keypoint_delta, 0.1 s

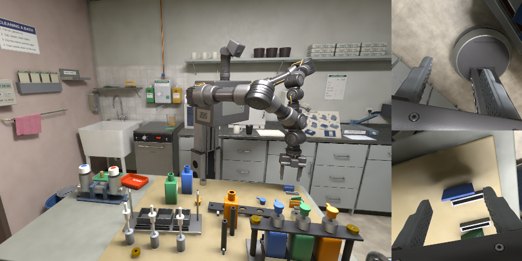R 467 469 867, -1 100 0, 98 1 -20, 66. L 588 289 1156, 0 100 1, -89 0 -46, 60. Base. Camera 553, 0 25 97, 100 0 0

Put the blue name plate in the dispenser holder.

R500503502502501497503499502 L501502502501500496498501501 B500500500
